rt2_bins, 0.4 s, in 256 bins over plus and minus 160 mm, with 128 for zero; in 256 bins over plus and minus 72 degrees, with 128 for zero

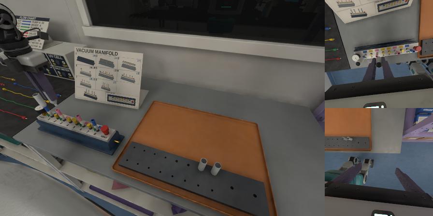R 307 -316 405, 0 0 -100, 0 -100 0, 128. L 327 613 213, 0 -1 -100, 14 -99 1, 21. Base. Head 27 42. Camera 144 38 533, 66 34 -67, 45 -89 0

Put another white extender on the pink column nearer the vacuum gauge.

0 128 128 128 128 128 128 0 125 134 119 128 128 128 255 128 128 128 128 128
